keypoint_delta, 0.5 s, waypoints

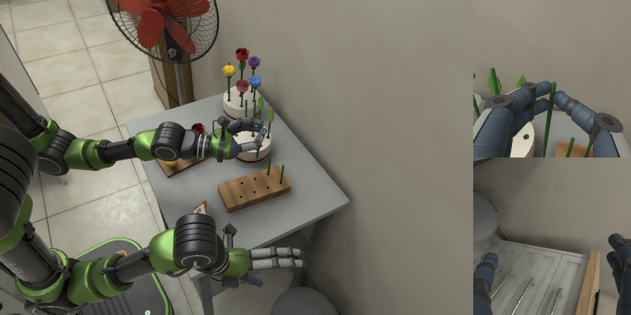R 100 715 272, 87 49 7, 49 -87 4, 126, tips 0 -75 146, 12 74 147, -12 74 147. L 73 630 615, 83 9 55, 55 1 -83, 2, tips 0 10 145, 12 -9 147, -12 -10 146. Base. Camera 1606, 2 77 64, 100 -2 0

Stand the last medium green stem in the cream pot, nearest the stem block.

R500500500i500500500m500500500 L504503571508498485516498479t500493497i500506497m500505498 B500500500
